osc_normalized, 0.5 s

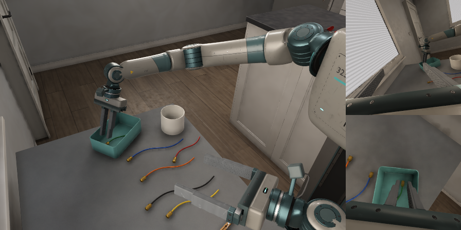R 732 -511 67, 32 25 -91, 62 -78 0, 25. L 590 0 335, 57 -81 -11, -81 -54 -24, 128. Camera 786 324 810, -30 -71 -63, -92 39 0

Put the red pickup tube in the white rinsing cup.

[-0.560, 0.218, 0.216, -0.004, 0.017, -0.265, 0.62, -0.003, 0.000, 0.001, 0.000, 0.000, 0.000, -1.00]
